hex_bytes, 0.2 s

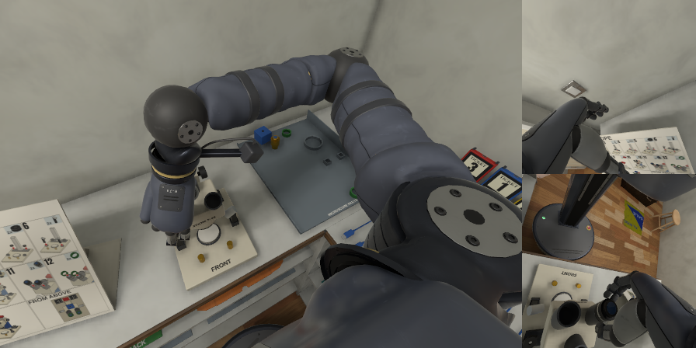R -147 393 230, -25 86 45, -10 44 -89, 42, tips 15 18 124, 24 75 125, 6 76 126, -10 42 57, -22 41 52. L -475 201 176, 0 100 0, 65 0 -76, 96, tips 15 12 123, 21 -106 124, 4 -106 125, -13 -107 122, -28 -104 102. Base. Head -40 50. Camera 644, 0 77 64, 100 0 0

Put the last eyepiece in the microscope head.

8008008008008008007E08008008008008008008008008008017FB8277F47FE827800800800800800800000800800800800800800800800800800800800800800800800800800800800
